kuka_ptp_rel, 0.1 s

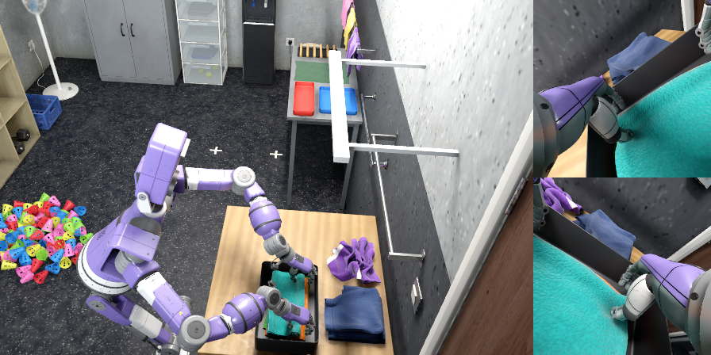R joints 88 41 -75 88 34 -58 58, 635 -177 838, 8 0 -100, 100 -2 8, 44, tips 15 15 124, 21 74 125, 4 74 125, -12 74 122. L joints 112 18 -112 79 44 -53 85, 639 31 838, 7 0 -100, -100 2 -7, 43, tips 14 -15 124, 21 -74 125, 4 -74 125, -13 -74 121. Torso joints 417. Base. Camera 562 -1135 2391, -5 75 -66, 100 9 2

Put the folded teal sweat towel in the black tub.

R: PTP_REL {A1 0.31, A2 -0.09, A3 0.15, A4 -0.05, A5 0.12, A6 -0.22, A7 -0.23}
R: GRIP(40.5)
R: SET_thumb({thumb_x 0.1, thumb_y 1.1, thumb_z 0.0})
L: PTP_REL {A1 0.30, A2 -0.13, A3 0.17, A4 -0.32, A5 0.53, A6 -0.08, A7 -0.62}
L: GRIP(42.2)
L: SET_thumb({thumb_x -0.2, thumb_y -2.0, thumb_z 0.6})
